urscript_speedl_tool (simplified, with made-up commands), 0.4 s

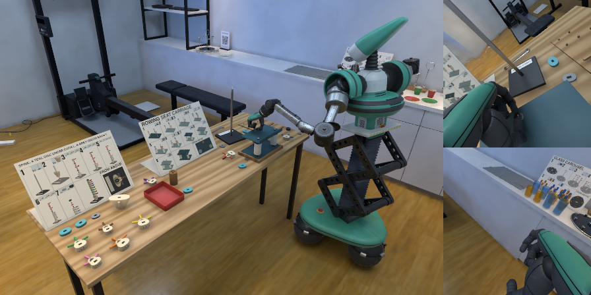R 884 771 2270, -32 94 13, 36 -1 93, 34, tips 16 13 110, 15 80 110, 6 44 74, -10 40 66, -21 39 60. L 205 816 1648, 1 100 -1, 79 -1 -62, 2, tips 18 -34 105, 19 -58 106, 7 -43 73, -10 -40 65, -21 -39 59. Base. Camera 940, 0 49 87, 100 -1 0

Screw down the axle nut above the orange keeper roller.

right: speedl(in_tool([0.000, 0.000, 0.000, 0.00, 0.00, 0.00]), a=5)
right: rq_move(165)
right: set_thumb([0.000, 0.000, 0.000])
right: set_index([0.000, 0.000, 0.000])
right: set_middle([0.000, 0.000, 0.000])
right: set_ring([0.000, 0.000, 0.000])
right: set_little([0.000, 0.000, 0.000])
left: speedl(in_tool([0.002, -0.003, 0.001, -0.01, -0.01, 1.58]), a=5)
left: rq_move(255)
left: set_thumb([0.004, -0.033, -0.020])
left: set_index([0.006, 0.033, -0.020])
left: set_middle([0.000, -0.001, -0.008])
left: set_ring([0.000, 0.000, -0.006])
left: set_little([0.000, 0.000, -0.006])
set_base([0.000, 0.000, 0.000])
